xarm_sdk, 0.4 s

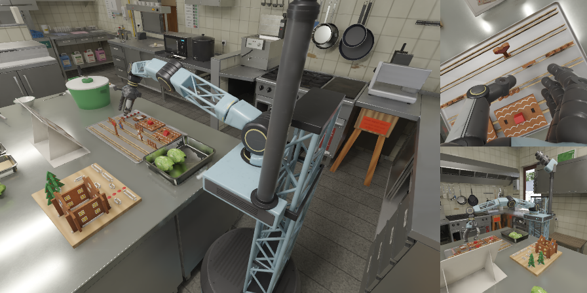R 1025 -17 142, 13 39 -91, 85 -51 -10, 53, tips 0 -6 173, 30 76 178, 0 70 178, -30 76 178. Base. Camera -221 694 794, 47 -68 -57, -81 -59 3
arm.set_servo_cartesian([1024.6, -17.3, 141.9, -173.7, -23.8, 56.4])
arm.set_gripper_position(297)
arm.move_thumb(0.0, -6.3, 172.9)
arm.move_index(30.3, 76.1, 178.1)
arm.move_middle(0.0, 70.2, 178.1)
arm.move_ring(-30.3, 76.4, 178.0)
base.move(0.0, 0.0, 0.0)

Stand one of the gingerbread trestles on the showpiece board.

arm.set_servo_cartesian([1072.1, -15.5, 125.7, -177.7, -27.5, 40.9])
arm.set_gripper_position(298)
arm.move_thumb(0.0, -6.0, 173.1)
arm.move_index(30.3, 76.3, 178.0)
arm.move_middle(0.0, 70.1, 178.3)
arm.move_ring(-30.3, 76.7, 177.9)
